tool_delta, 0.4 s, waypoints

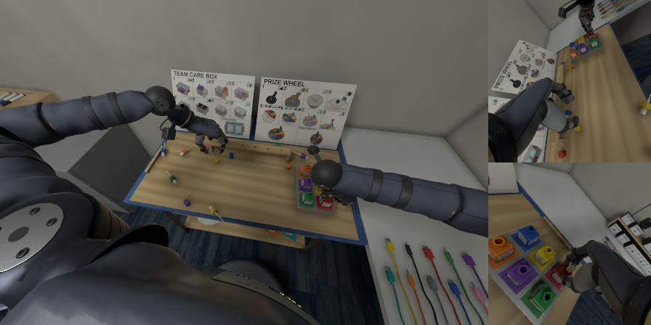R 301 530 254, -1 100 1, 99 0 16, 17, tips 15 31 124, 24 63 125, 6 63 124, -10 43 56, -22 42 51. L -110 432 385, 0 100 0, -98 0 -20, 34, tips 15 -23 124, 24 -71 125, 6 -72 126, -10 -41 66, -21 -39 59. Base. Head 23 53. Camera 624, 0 79 61, 100 0 0

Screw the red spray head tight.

R500500500499498523504t500498500i500502500m500502500r500500500l500500500 L500500501500501499501t500499500m500501500r500500500l500500499 B500500500
